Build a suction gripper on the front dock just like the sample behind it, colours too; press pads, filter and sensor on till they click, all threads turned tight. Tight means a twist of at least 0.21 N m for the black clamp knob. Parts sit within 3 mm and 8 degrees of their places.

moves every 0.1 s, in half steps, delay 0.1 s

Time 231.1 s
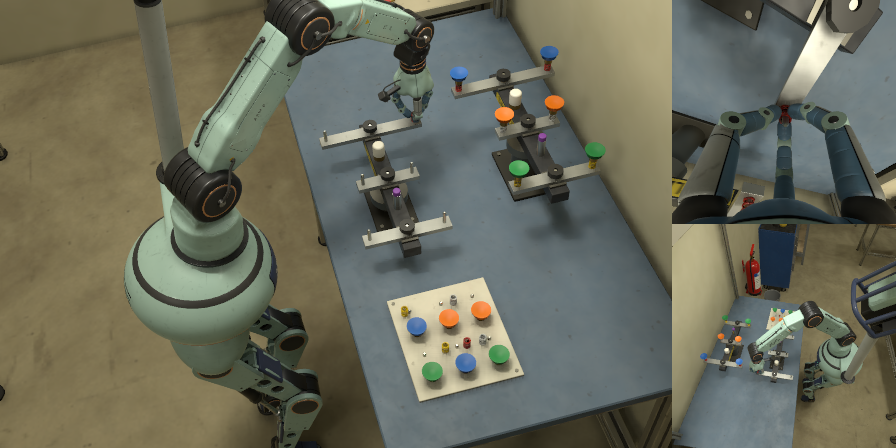C551 R511867626500600500485500599010t500488646i512507646m489507646e457756579

Rt500498500i502501500m498501500
Rt500496500i504502500m497502500
Rt500490500i508504500m492505499
Rt500491500i507504500m492504499
Rt500494500i504502500m494503500
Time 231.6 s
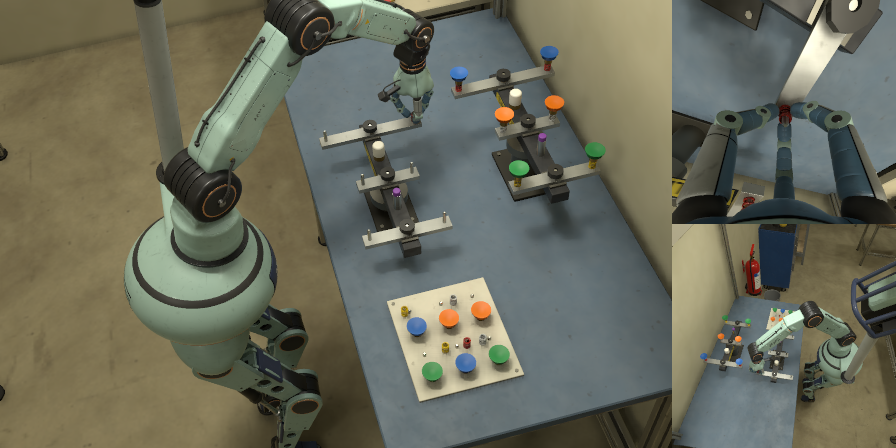C551 R511867626500600500485500599019t500483646i516509647m486509647e457756579

hold
hold
hold
R500486500
R500466500
R497450482500504500500
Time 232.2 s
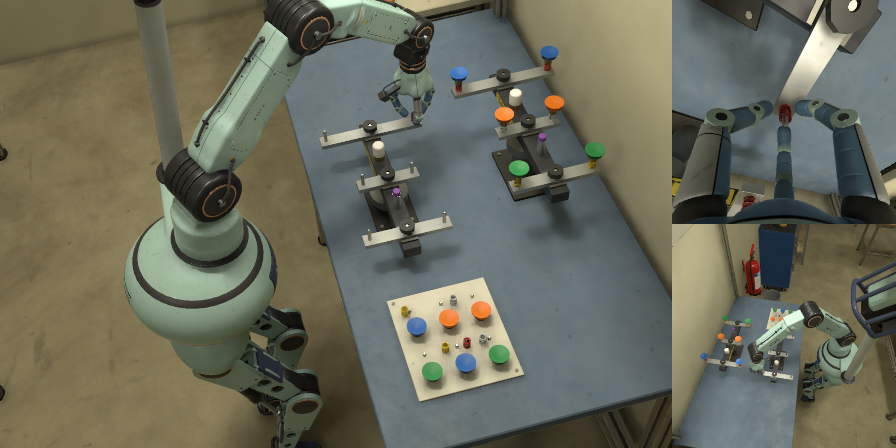C551 R511866626500600500486500599030t500477646i520511647m480512647e457756578

R495442452500512500500
R492448416500520500500
R489468388499524502500
R487486373499524502500
R485494367499526502500
